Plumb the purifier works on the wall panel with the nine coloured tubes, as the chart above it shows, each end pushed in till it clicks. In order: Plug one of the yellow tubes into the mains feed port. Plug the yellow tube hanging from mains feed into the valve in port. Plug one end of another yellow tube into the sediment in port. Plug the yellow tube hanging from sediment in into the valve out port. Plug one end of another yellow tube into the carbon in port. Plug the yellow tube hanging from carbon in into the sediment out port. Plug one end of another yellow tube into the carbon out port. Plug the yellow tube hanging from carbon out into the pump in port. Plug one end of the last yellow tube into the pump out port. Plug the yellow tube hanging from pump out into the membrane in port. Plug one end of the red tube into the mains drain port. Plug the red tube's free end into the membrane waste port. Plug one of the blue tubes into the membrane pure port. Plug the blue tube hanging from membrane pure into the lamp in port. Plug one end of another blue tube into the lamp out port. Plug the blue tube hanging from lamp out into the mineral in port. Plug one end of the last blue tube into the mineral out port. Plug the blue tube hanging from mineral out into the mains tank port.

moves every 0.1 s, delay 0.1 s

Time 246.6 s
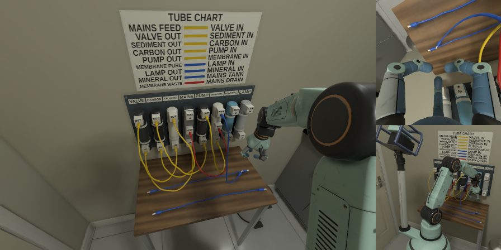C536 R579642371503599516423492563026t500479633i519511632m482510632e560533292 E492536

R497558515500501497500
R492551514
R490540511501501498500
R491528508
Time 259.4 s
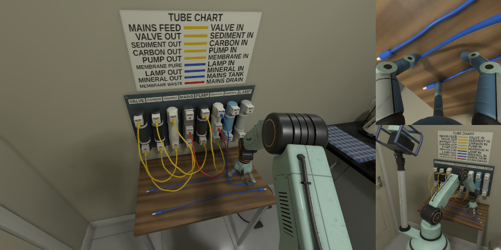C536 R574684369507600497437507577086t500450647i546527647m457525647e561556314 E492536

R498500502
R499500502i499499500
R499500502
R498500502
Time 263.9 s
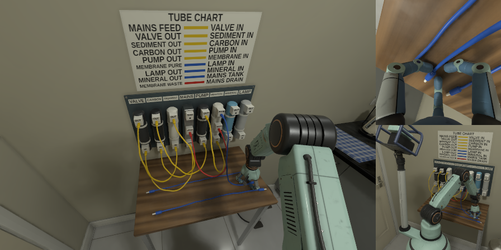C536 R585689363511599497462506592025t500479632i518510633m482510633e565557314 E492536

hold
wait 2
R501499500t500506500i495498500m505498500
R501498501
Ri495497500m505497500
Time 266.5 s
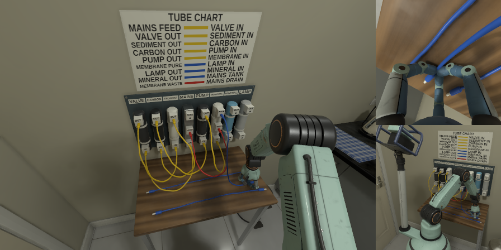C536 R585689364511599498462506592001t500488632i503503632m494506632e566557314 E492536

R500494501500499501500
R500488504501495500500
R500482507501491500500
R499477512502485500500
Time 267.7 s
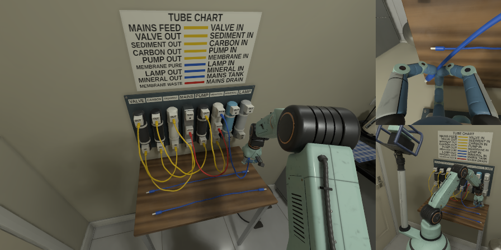C536 R584661385505599517403501525001t500488632i503503633m494506632e565547307 E492536

R501475524504470499500t500528473i467480451m528482458
R501477522503472499500
R500480518503476500500m529482458
R500486513502483500500t500526474i468480454m528482460
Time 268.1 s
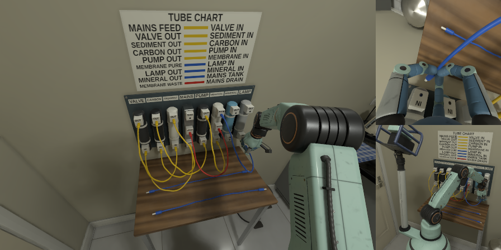C536 R584651395497598522401501484000t500489632i503504632m494506632e566548307 E492536

R500491509502489500500t500524478i469481461m526483466
R500496505501495500500t500521482i472482467m523485472
Rt500518486i475484474m520486478
Rt500515489i478486480m516489483
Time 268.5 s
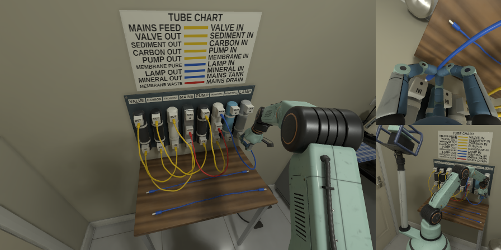C536 R584649397495597523403501474001t500489633i503504633m494506632e567549308 E492536

hold
hold
hold
hold
hold
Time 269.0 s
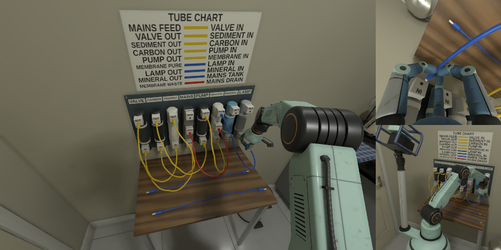C536 R584649397495597523403501475001t500488633i503504634m493506633e567549308 E492536

hold
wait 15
R501498504502501500500
R501497508504502501500
R500498509504501501500
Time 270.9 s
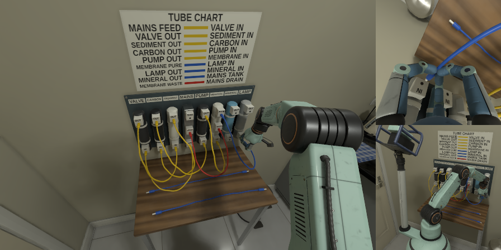C536 R584648399496597525403502476001t500488633i503504634m493506633e567549308 E492536

R499500508
R499500508
R499500508
R498500508
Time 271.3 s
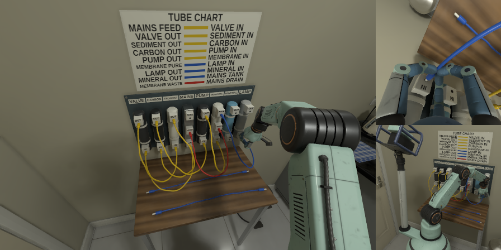C536 R584648402495596527403502476001t500488633i503504634m493506633e567551309 E492536

R498500509t500518486i477485476m518488480
R497500512t500520484i474483471m521486476
R497500514t500523480i472482465m524484471
R497499514t500525477i470481460m526483466
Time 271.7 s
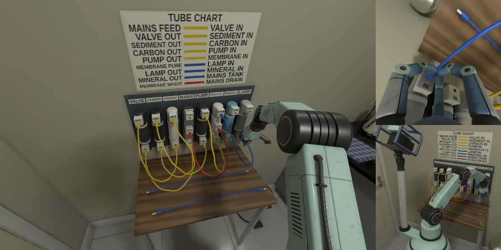C536 R584648405495596526403501476001t500488633i503504634m494506633e567553312 E492536

R496499516t500527474i468480454m528482461
R496500516t500529471i467479449m529481456
hold
R498500507
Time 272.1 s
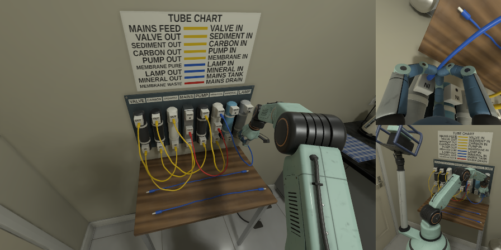C536 R583648407495596526403501477000t500489633i503504633m494506632e567555313 E492536

R499500502
R499500499
R500500496
hold
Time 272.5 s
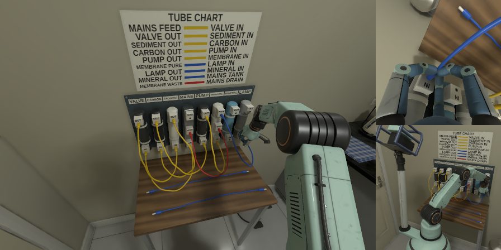C536 R583648405495596528403502476000t500489633i503504633m494506632e567552310 E492536

hold
R500499499500500500500
hold
Rm529481456
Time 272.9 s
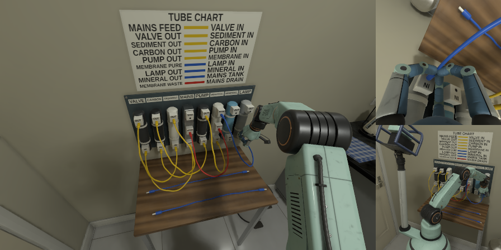C536 R584648405495596528403502476000t500489633i503504633m494506633e567553310 E492536

hold
Ri467479451
Rt500523478i472482462m525483466
R501500496t500508491i490492486m509492487
Rt500493499i510504498m492503499
R500499496499500500500t500490500i516507499m488505500
R500499496t500490501i518507501
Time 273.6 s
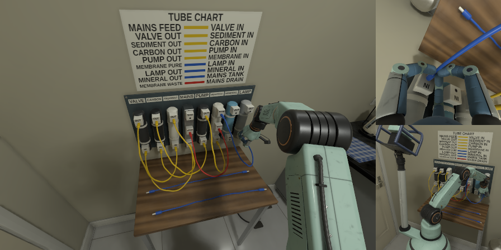C536 R584648404495596527403502476011t500483632i509506631m489507631e567552310 E492536

R500499499t500494501i513506502
Rt500499500i504502501
Ri499500500
hold
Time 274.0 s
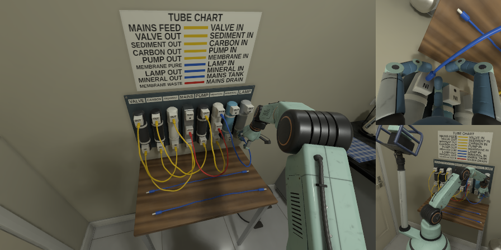C536 R584648404495596527403502476027t500479632i520511632m482511633e567552310 E492536

hold
R500499498
R501498497
R501495494
R501491490
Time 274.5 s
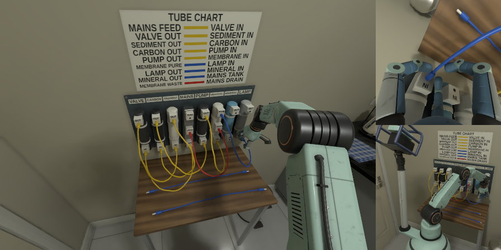C536 R584648403495596527403502476026t500479632i519511632m482511633e567551309 E492536

R500483485500503500500
R499476480500506500500
R500469473499511500500
R501467467498516500500
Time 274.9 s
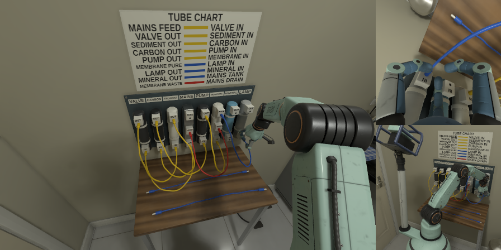C536 R584639396497596528402502482026t500479632i519511632m482511633e565541301 E492536

R505471460497522501500
R511479454497527501500
R517491450497530501500
R521503450496530501500
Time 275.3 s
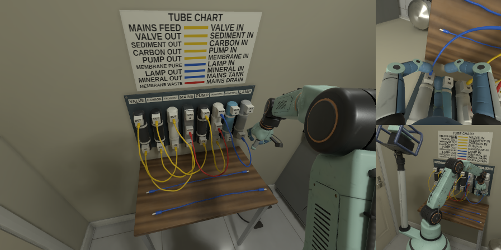C536 R587628378505597525401501517026t500479632i519511632m482511633e562528286 E492536

R524516453496530501500
R525526456496530500500
R524535461496530500500
R523540465497530501500
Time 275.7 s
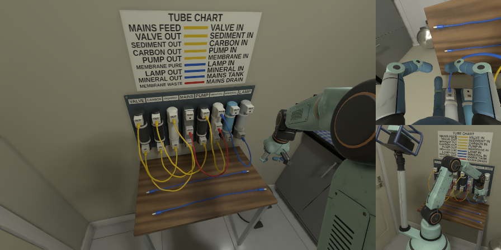C536 R598636358513598516419501558026t500479632i519511632m482511633e563526281 E492536

R519545473497530501500
R513549481497530500500
R503549494497528500500
R494547505497527500500
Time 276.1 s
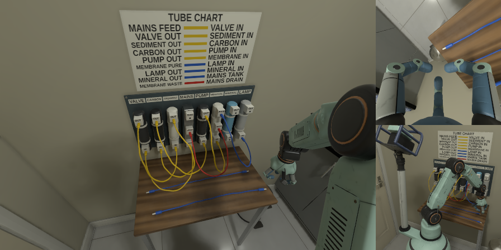C536 R605656347516599505452503588026t500479632i519511632m482511633e569533291 E492536

R487539515498523500500
R484528519499518500500
R486517517499511500500
R490508512500505500500
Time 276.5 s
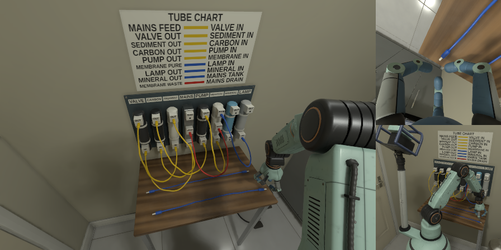C536 R600672353517599497481507598026t500479632i519511632m482511633e569544303 E492536

R495502506
R498501502
hold
R500500500
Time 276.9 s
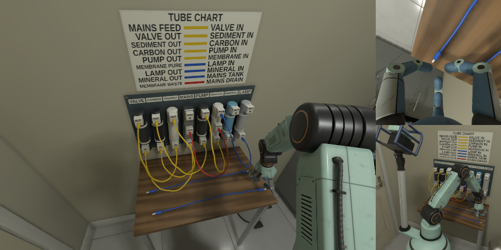C536 R598673356516599496484506598026t500479632i519511632m482511633e568545304 E492536

hold
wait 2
R499507500
R497515500
R495524500500501501500
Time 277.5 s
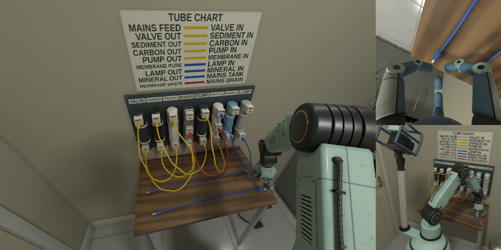C536 R597675356516599496484506598026t500479632i519511632m482511633e569547306 E492536

R494528499
R495526499
R497521499
R499515499
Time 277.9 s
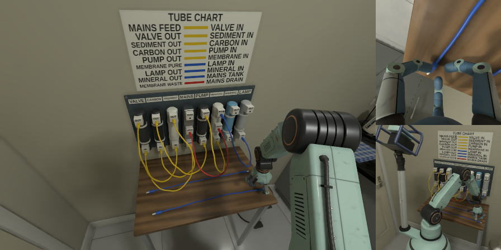C536 R595686355516599496485506599026t500479632i519511632m482511633e569553310 E492536

R500509500
R500505500
hold
Ri500500501
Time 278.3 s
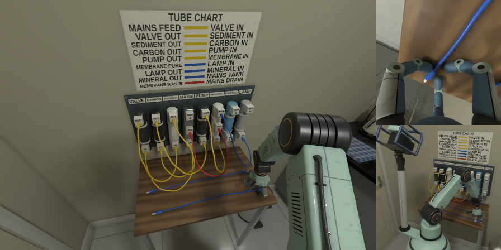C536 R595689355515599496485506599026t500479632i518510631m482511633e570555312 E492536

hold
Ri500500502
hold
Ri501500502
hold
R500501499t500505500i497498501m504497500
R501501499i496498501
R501501499m504498500
Rt500504500i496498500m505498500
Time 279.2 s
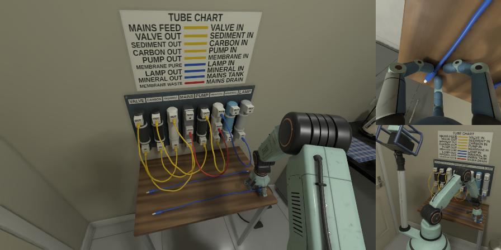C536 R595689355515599496485506599018t500483632i514508632m485508633e570555312 E492536

Ri496498500m504498500
Rt500499500i496498501m502499500
Ri496498501m499500500
Ri496497501
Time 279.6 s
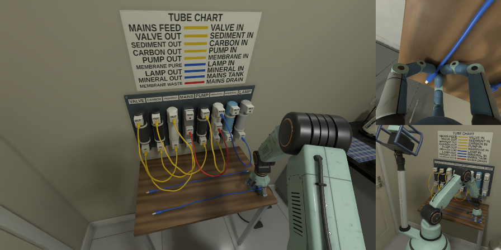C536 R595689355515599496485506599012t500484633i510506632m488508633e570555312 E492536

R501501500i496497500
Ri496497500
R500501500i496497500
Ri496497500
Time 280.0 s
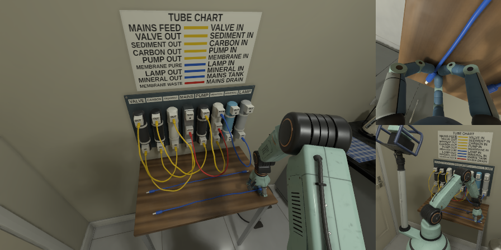C536 R595690355515599496485506599010t500483633i506503633m487508633e570555312 E492536

Ri495497500
Rt500506497i493496494m508495495
Rt500518487i480489477m522487480
Rt500527477i472484459m530482464
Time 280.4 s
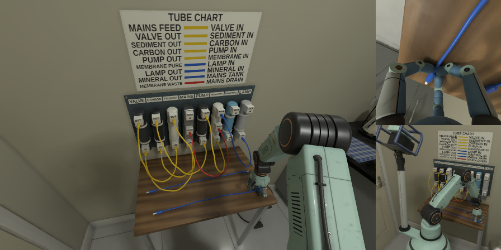C536 R595690355516599496485506599005t500484632i503502633m490506631e570555312 E492536

Rt500527476i471483456m528483465
R500500500t500523481i472484465m525485471
Rt500520485i475485471m522487476
Rt500517488i477487477m519489481
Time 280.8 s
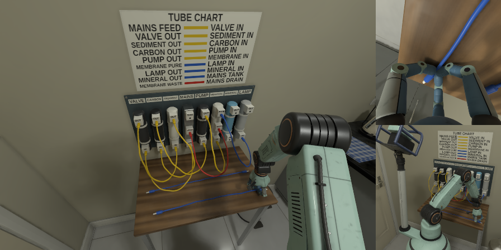C536 R595690355516599496485506599001t500487631i503502631m493505631e570555312 E492536

R500497500t500517489i478487478m518489482
R500493501t500514491i481489483m515491486
R501488501t500515491i481488482
R501484501t500515490m516490485
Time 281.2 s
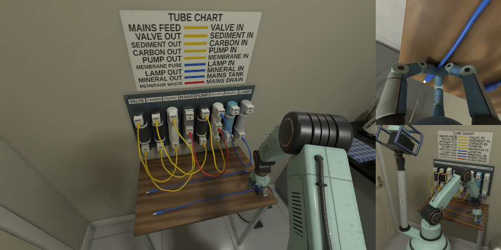C536 R595688355516599496485506599001t500486632i503502632m493505631e569553310 E492536

R502479501
R504476501i480488481
R505475499500497500500
R505474496500494500500
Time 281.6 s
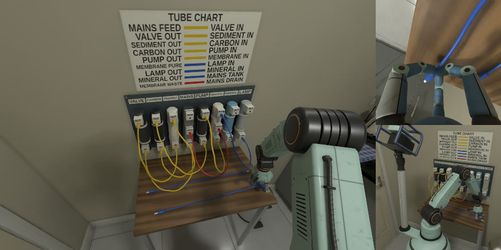C536 R596678355516599497484506599001t500487632i503503633m493505632e569547306 E492536

R505469493500489500500
R506463492501483499500
R507456493501478499500
R508450495501476499500
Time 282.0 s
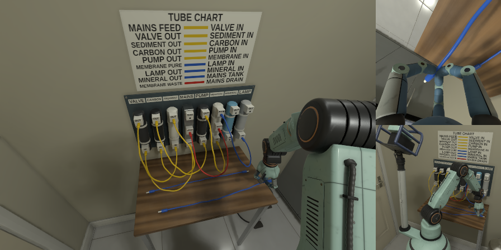C536 R599664353517599501464505593001t500487632i503503633m493505632e567536295 E492536

R507445501501476499500t500517488i479487478m517489482
R504444507501476499500t500519485i476485473m521487477
R501445514500477498500t500522482i473483468m523485473
R499446520499477497500t500524480i471482463m526484468
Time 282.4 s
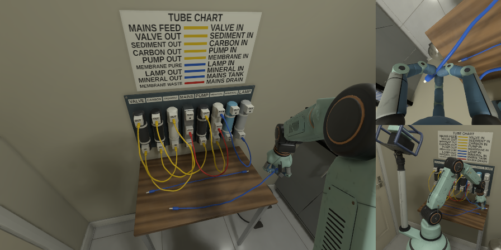C536 R601640354516598509433504575001t500487632i503503632m493505632e563527282 E492536

R497448525498476496500t500526476i469481457m528483463
R496451529497476495500t500528473i468480452m529482458
R493456532497475494500
R490463534497474494500
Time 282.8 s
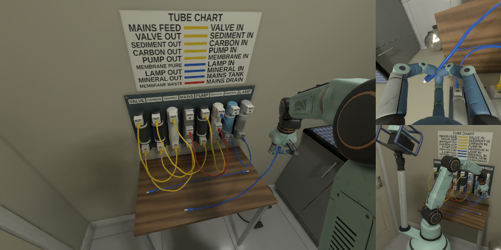C536 R600617366519597513412511546000t500488632i503503632m493505632e561526281 E492536

R489470535498474494500m530482458
R487476534498476495500
R485482532499479496500i467480451
R484487531500480497500m530482457
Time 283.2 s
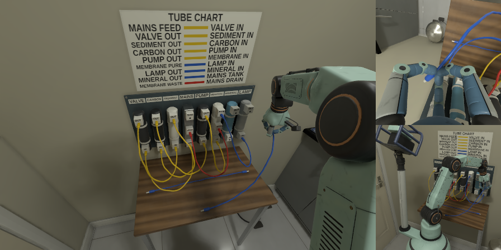C536 R594605381521596517402520510000t500488632i503503632m494505632e560530288 E492536

R484492529500482498500
R485495526500484499500t500528473
R487498522501486500500
R490500517501489501500
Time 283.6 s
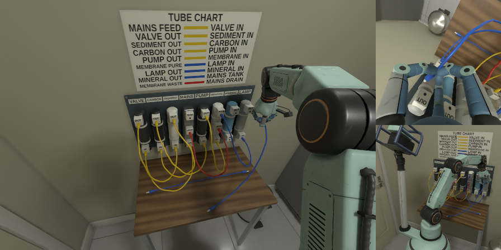C536 R588601393519596521404522484000t500489632i503503633m494505632e560534294 E492536

R493500511501493500500m530481456
R496501507500496500500
R498500504
R499500501500499500500
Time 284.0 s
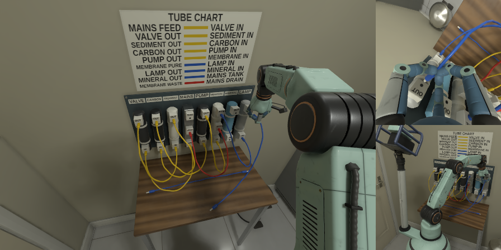C536 R585602397516596524406522475000t500489632i503503633m494505632e560536297 E492536

hold
hold
hold
hold
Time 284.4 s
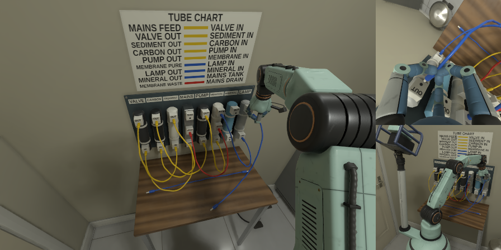C536 R585602397516596524406522475000t500489632i503503633m494505632e560536297 E492536

hold
hold
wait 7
R501500505502497500500
R502499510503495501500
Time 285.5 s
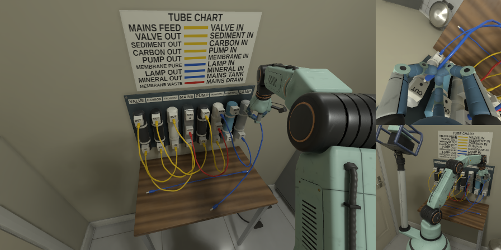C536 R585601398516595525406523473000t500489632i503503633m494505632e560536297 E492536

R501499510502496501500
R499500508
R498500507
R498499507
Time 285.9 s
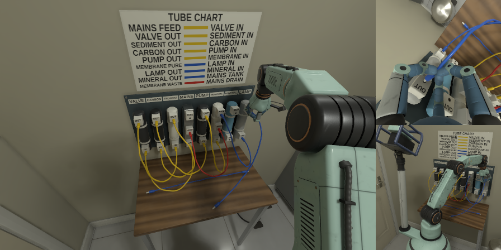C536 R584601402514595528407522470000t500489632i503503633m494505632e561538299 E492536

R499500508
R499500509
R498501511
R497501512
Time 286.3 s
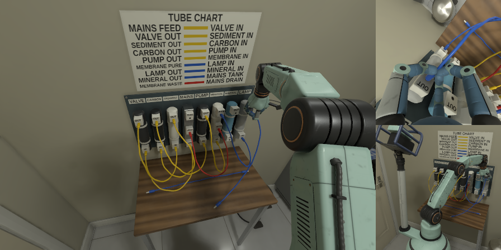C536 R584601405514595527407522470000t500489632i503503633m494506632e561541303 E492536

R497500514
R497501515
R497501513
R497501512
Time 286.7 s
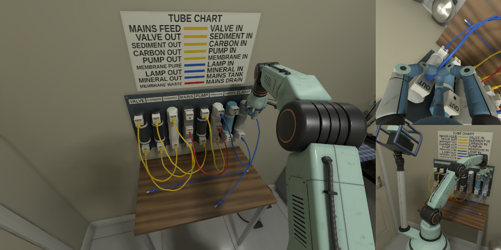C536 R584601408514595527407522471000t500490632i503504633m494506632e561544306 E492536

R498501508
R499501503
R500501499
R500501497t500527472
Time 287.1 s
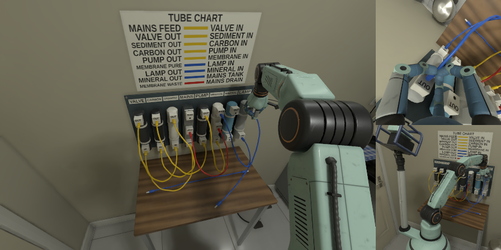C536 R584601406514595528407522471000t500489632i503504633m494506632e561542302 E492536

R500501496
R500500497
hold
hold
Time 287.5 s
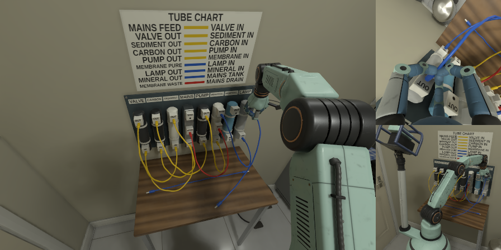C536 R584601405514595528407522470000t500489632i503503633m494505632e561541301 E492536

R500499499500500500500
hold
hold
hold
Rt500526474i469480454m529481459
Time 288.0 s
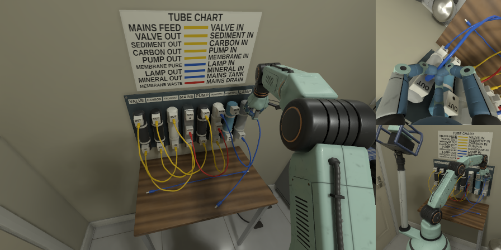C536 R584601405514595528407522470000t500489632i503503633m494505632e561541302 E492536

R501500498t500516485i480486474m519487476
R501500497t500500496i502499494m500498494
Rt500490501i515507500m489505500
Rt500490501i518508500m489505501
Rt500491502i518507502
